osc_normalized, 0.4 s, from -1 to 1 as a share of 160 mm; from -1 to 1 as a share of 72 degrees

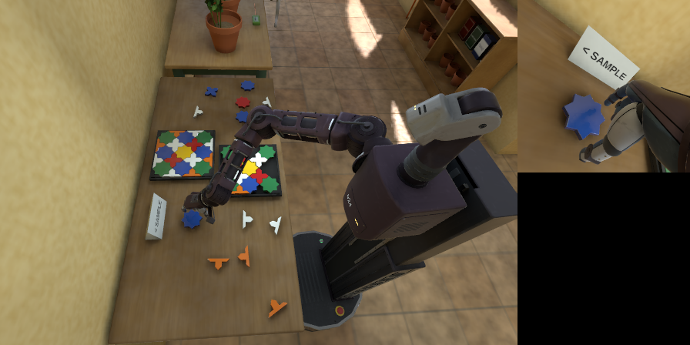R 571 -170 42, -1 0 -100, 94 -34 -1, 49, tips 13 -3 104, 13 81 105, 6 36 62, -9 34 55, -18 33 49. Base. Camera 455 254 979, -12 -52 -85, -99 14 6

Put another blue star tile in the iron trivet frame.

[0.094, 0.058, -0.046, 0.004, -0.003, -0.016, -0.22, 0.000, 0.000, 0.000, 0.000, 0.000, 0.000, 0.000, 0.000, 0.000, 0.000, 0.000, 0.000, -0.003, 0.000, 0.006, 0.000, 0.000, 0.000]
